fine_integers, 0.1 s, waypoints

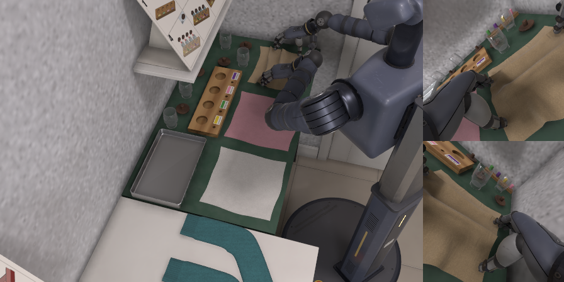R 677 -181 21, 10 8 -99, 77 62 13, 91, tips 14 -3 125, 21 103 125, 4 103 125, -12 104 122, -28 101 104. L 543 -19 20, 10 7 -99, -79 -60 -13, 85, tips 15 -3 125, 21 -103 125, 4 -103 126, -13 -104 122, -27 -100 104. Base. Camera -474 883 1372, 54 -30 -79, -54 -84 -5
67722,-18136,2079,13332,27721,1803,9110,1421,-284,12499,2132,10308,12514,395,10343,12545,-1225,10357,12172,-2760,10062,10431,54286,-1868,2028,-27151,13469,-939,8461,1489,-325,12499,2084,-10274,12520,381,-10297,12577,-1278,-10386,12162,-2739,-10033,10442,0,0,0

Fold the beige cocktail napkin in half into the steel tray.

66571,-19233,1270,13464,27789,1785,9600,1742,-1748,12060,2150,10324,12572,401,10361,12544,-1216,10330,12172,-2784,10238,10389,53118,-2930,1518,-27217,13530,-804,9292,1810,518,12392,2088,-10275,12553,375,-10239,12576,-1272,-10392,12157,-2833,-10253,10326,1,0,-2
